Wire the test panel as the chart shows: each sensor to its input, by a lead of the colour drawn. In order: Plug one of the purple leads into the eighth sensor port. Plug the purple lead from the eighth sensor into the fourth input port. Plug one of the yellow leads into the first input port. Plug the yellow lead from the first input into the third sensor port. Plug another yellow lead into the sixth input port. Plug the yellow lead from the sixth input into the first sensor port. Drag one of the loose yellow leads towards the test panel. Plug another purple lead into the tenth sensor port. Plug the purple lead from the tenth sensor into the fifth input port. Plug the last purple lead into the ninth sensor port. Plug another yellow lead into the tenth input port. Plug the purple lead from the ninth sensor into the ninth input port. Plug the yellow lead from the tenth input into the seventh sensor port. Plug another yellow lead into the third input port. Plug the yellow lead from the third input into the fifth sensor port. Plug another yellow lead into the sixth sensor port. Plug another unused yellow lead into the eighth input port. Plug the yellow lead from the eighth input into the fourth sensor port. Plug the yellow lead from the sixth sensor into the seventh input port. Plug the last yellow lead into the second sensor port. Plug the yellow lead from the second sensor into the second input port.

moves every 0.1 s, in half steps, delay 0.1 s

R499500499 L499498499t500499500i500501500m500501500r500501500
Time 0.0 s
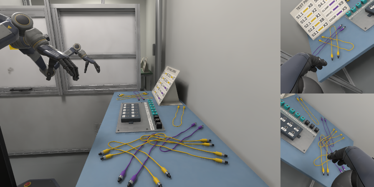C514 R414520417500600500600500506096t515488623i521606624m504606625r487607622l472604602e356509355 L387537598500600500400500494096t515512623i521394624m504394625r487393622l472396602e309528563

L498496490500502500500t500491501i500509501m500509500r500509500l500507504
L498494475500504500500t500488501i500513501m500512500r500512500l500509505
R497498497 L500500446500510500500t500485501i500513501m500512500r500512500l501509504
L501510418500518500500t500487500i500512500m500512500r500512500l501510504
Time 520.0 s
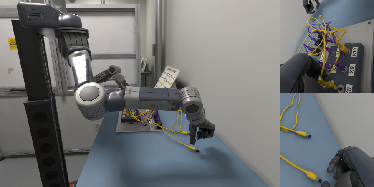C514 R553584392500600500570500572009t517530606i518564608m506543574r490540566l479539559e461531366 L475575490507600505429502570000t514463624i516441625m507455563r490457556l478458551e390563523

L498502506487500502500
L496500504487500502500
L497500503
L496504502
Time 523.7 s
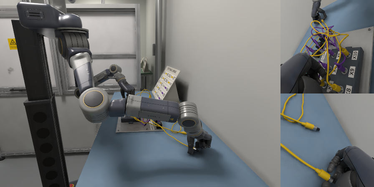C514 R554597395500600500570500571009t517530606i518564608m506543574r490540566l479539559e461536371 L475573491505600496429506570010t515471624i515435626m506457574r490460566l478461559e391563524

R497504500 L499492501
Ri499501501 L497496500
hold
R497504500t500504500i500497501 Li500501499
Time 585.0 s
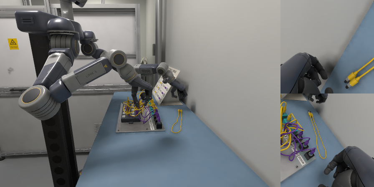C514 R498552420500600500588500548012t515528624i515566625m506544574r490540566l479539560e414534375 L562575507506597525403499524009t517470606i518436608m506457574r490460566l479461560e469530545

L500532503
L499522501
hold
L497502503
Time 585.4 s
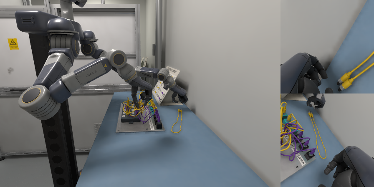C514 R498552420500600500588500548012t515527624i515566625m506544574r490540566l479539560e414534375 L563583506506597525403500524010t517471606i518435608m506457575r490460566l479461560e468531542

hold
hold
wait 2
L499498510
L501498520
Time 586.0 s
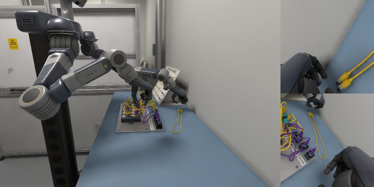C514 R498552420500600500588500548012t515527624i515566625m506544574r490540566l479539560e414534375 L563583507506597525403500524010t517471606i518435608m506457575r490460566l479461560e468531542

L503498524e504494514
L503500524
L503510521
L501522514
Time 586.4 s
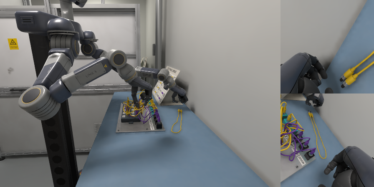C514 R498552420500600500588500548012t515527624i515566625m506544574r490540566l479539560e414535375 L565583511506597525403500524010t517471606i518435608m506457575r490460566l479461560e468530545

L499534507
L497540503
L496540502
L496534502
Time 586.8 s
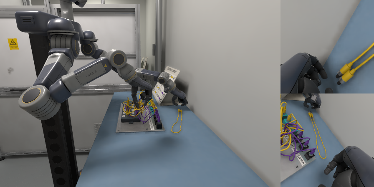C514 R498552420500600500588500548012t515527624i515566625m506544574r490540566l479539560e414535375 L565591513506597525403500524010t517471606i518435608m506457575r490460566l479461560e468531544

L496524502500502500500
L497514503
L497508500
L497502495
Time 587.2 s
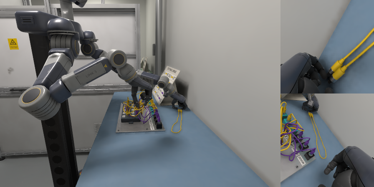C514 R498552420500600500588500548012t515527624i515566625m506544574r490540566l479539560e414535375 L565597513506597525403500525010t517471606i518435608m506457575r490460566l479461560e467532542

L492502488
L492500482
L492500479
L492502482
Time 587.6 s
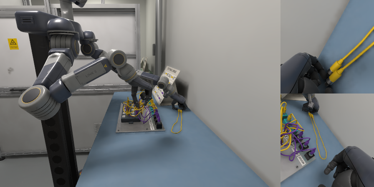C514 R498552420500600500588500548012t515527624i515566625m506544574r490540566l479539560e414535375 L564597511506597525403500525010t517471606i518436607m506457575r490460566l479461560e467532540

L494504489
L496506496
hold
L496506502
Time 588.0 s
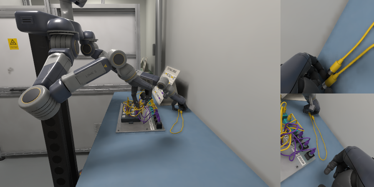C514 R498552420500600500588500548012t515527624i515566625m506544574r490540566l479539560e414535375 L564597507507597525403500525009t517471606i518436607m506457575r490460566l479461560e468532539

hold
Lt500495500i500504501
hold
Li500504501
Li500504501
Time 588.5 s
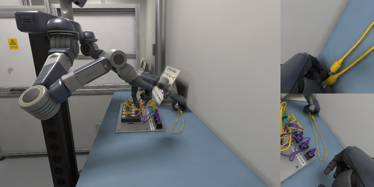C514 R498552420500600500588500548012t515527624i515566625m506544574r490540566l479539560e414535375 L564597507507597525403500525005t517467606i518439607m506457575r490460566l479461560e468532539

Lt501503500i500500501
Lt501500499i501502499m500500499r500500499l500500499
Lt501496497i501504498m500500497r500500497l500500497
Lt501493497i501507497l501500497
